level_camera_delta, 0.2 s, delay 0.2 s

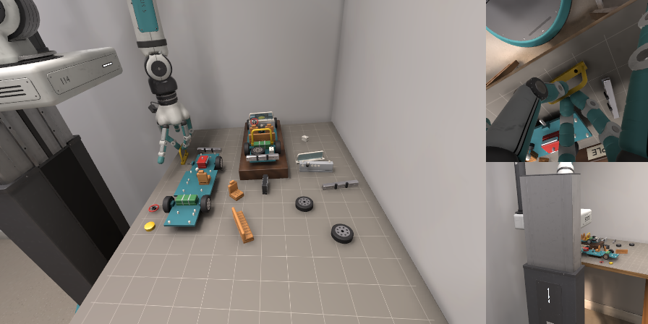R -250 348 673, 0 100 0, 100 0 1, 7, tips 0 -11 146, 109 -36 132, 7 10 147, -7 9 147, -109 -35 132. Base. Camera 406, -6 55 84, 99 11 0

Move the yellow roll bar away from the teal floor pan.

R500492500500500500493t500505496i493502506m497496496r503496496l507502506
